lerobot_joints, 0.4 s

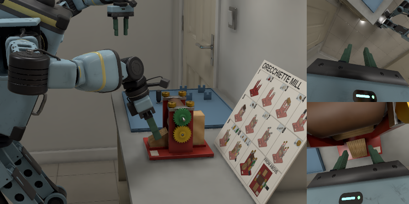R joints 116 86 -99 126 -110 67 44, 445 -406 61, 38 0 -92, 1 -100 0, 61. L joints 146 75 -96 115 -71 108 -23, 391 391 248, -1 -2 -100, -91 -42 2, 36. Torso joints 422. Base. Camera 279 -1715 543, 12 95 -28, 99 -12 -1
{"right_j1.pos": 115.6, "right_j2.pos": 85.6, "right_j3.pos": -98.8, "right_j4.pos": 125.8, "right_j5.pos": -110.2, "right_j6.pos": 66.8, "right_j7.pos": 43.8, "right_grip.pos": 55, "left_j1.pos": 146.0, "left_j2.pos": 75.2, "left_j3.pos": -96.2, "left_j4.pos": 114.5, "left_j5.pos": -71.1, "left_j6.pos": 107.8, "left_j7.pos": -23.2, "left_grip.pos": 33, "t1.pos": 422.3, "forward.pos": 0.0, "left.pos": 0.0, "turn_left.pos": 0.0}

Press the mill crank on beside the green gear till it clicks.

{"right_j1.pos": 125.1, "right_j2.pos": 83.2, "right_j3.pos": -87.0, "right_j4.pos": 123.7, "right_j5.pos": -90.0, "right_j6.pos": 90.4, "right_j7.pos": 39.8, "right_grip.pos": 55, "left_j1.pos": 136.0, "left_j2.pos": 64.8, "left_j3.pos": -97.2, "left_j4.pos": 106.9, "left_j5.pos": -65.6, "left_j6.pos": 95.5, "left_j7.pos": -35.7, "left_grip.pos": 32, "t1.pos": 421.6, "forward.pos": 0.0, "left.pos": 0.0, "turn_left.pos": 0.0}
